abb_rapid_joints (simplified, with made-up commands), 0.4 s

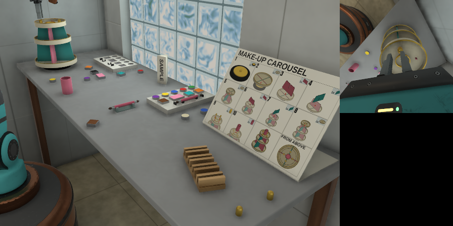R joints -32 4 88 0 88 82, 604 342 269, 0 -1 -100, 76 65 0, 22. Base. Camera -443 -1094 516, 76 48 -43, 54 -84 0
MoveAbsJ [-32.2,4.3,87.6,-0.2,88.1,81.5], v10, fine, tool0;
g_MoveTo 22.2;
Set_base [0.0,0.0,0.0];

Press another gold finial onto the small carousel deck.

MoveAbsJ [-25.1,-5.0,96.6,-0.2,88.5,70.3], v300, fine, tool0;
g_MoveTo 31.2;
Set_base [0.1,-0.1,0.0];
